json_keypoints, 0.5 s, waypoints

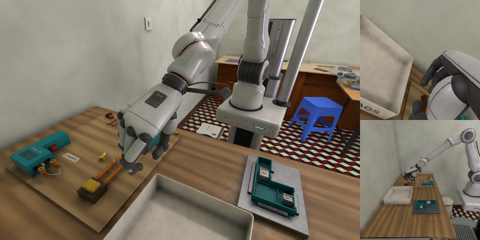R 720 -66 125, 17 -17 -97, 99 3 17, 22, tips 24 36 154, 24 97 157, 9 62 106, -14 57 94, -30 56 84. Base. Camera 925 174 433, -71 -48 -51, -57 82 0
{"arm": {"points": [700.2, -45.6, 241.3, 699.4, -66.4, 121.2, 741.1, -65.2, 128.2], "thumb": [24.0, 36.0, 154.1], "index": [24.1, 97.2, 156.5], "middle": [8.7, 61.9, 105.7], "ring": [-13.9, 57.3, 93.5], "little": [-30.1, 55.7, 84.5]}, "base": [0.0, 0.0, 0.000]}

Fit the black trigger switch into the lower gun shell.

{"arm": {"points": [692.0, -234.6, 235.3, 689.6, -262.2, 116.6, 731.6, -263.6, 123.7], "thumb": [24.1, 35.8, 154.1], "index": [23.8, 97.9, 156.1], "middle": [8.7, 62.2, 105.6], "ring": [-13.9, 57.3, 94.0], "little": [-29.8, 55.7, 84.9]}, "base": [0.1, 0.0, 0.000]}
